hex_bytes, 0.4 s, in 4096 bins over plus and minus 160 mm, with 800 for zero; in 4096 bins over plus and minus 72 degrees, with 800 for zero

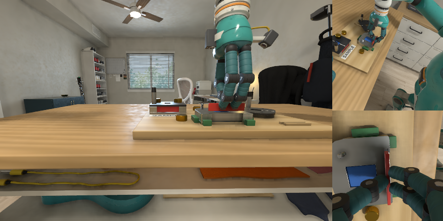R 121 24 260, 0 100 -7, 0 -7 -100, 0, tips 0 -8 145, 12 9 146, -12 8 147. L -222 -235 165, 88 46 12, 27 -27 -93, 126, tips 0 75 145, 12 -74 147, -12 -74 147. Base. Camera 87, 0 17 99, 100 0 0

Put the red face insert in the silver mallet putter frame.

8007F68518008017F2FFF800800800800800800800800800800800800800800800000800800800800800800800800800800800800
